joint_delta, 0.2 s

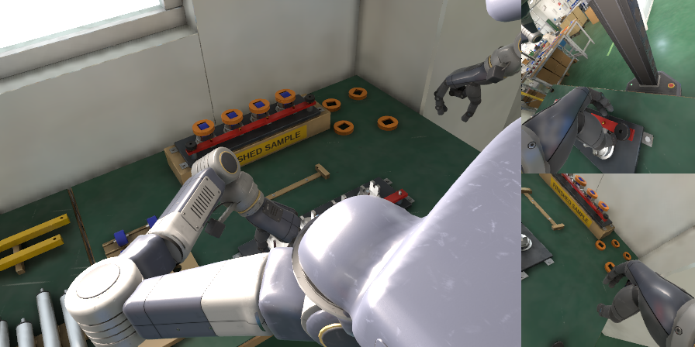R joints 96 71 -77 106 81 -71 -9, 423 -401 153, -1 1 -100, 97 24 0, 40, tips 14 19 124, 23 74 126, 7 74 126, -10 40 66, -21 39 60. L joints 47 76 -98 92 113 -84 -94, 364 138 59, 0 0 -100, 72 69 0, 41, tips 9 -15 124, 24 -71 125, 6 -71 125, -10 -40 66, -22 -39 59. Torso joints 598. Base. Camera -83 385 760, 66 -33 -68, -51 -86 -8

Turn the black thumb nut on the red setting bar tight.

R501500500501500499501499t500500500m500500500r500500500l499500500 L522503487533499512508493t504492500i500501500m500500500r500500500l500500499 B500500500
